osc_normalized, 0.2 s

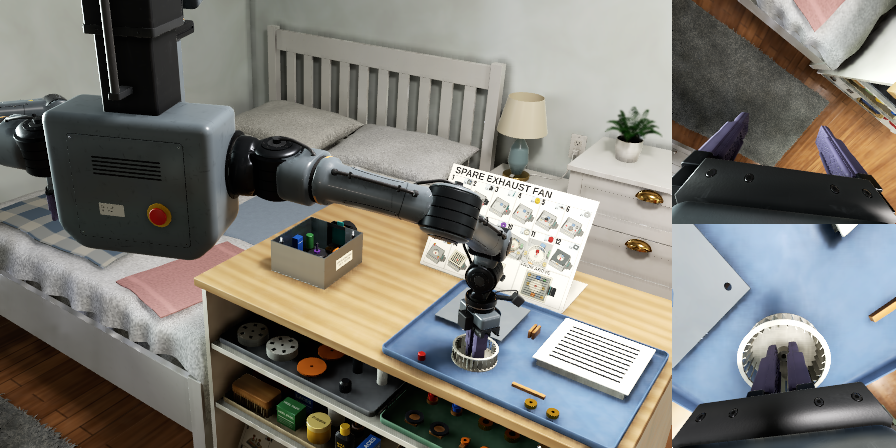R 203 -658 22, 0 0 -100, -82 -57 0, 14. L 331 401 181, 1 0 -100, 0 -100 0, 94. Base. Camera -1196 -618 1004, 88 18 -44, 21 -98 2

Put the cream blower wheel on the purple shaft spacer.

[0.033, 0.045, 0.105, 0.000, 0.000, 0.000, 1.00, 0.000, 0.000, 0.000, 0.000, 0.000, 0.000, -1.00, 0.000, 0.000, 0.000]
